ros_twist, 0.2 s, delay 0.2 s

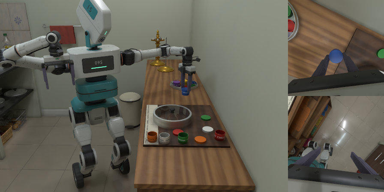R 300 -261 1024, 0 0 -100, 0 -100 0, 128. L 324 553 872, 0 0 -100, 100 8 0, 57. Base. Camera 1688 -390 1491, -84 38 -38, 42 91 -1

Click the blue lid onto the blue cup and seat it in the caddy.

right_twist: {linear: {x: 0.000, y: 0.000, z: 0.000}, angular: {x: 0.00, y: 0.00, z: 0.00}}
right_gripper: {position: 0.128}
left_twist: {linear: {x: -0.188, y: 0.164, z: 0.000}, angular: {x: 0.00, y: 0.00, z: 0.00}}
left_gripper: {position: 0.048}
cmd_vel: {linear: {x: 0.000, y: 0.000}, angular: {z: 0.00}}
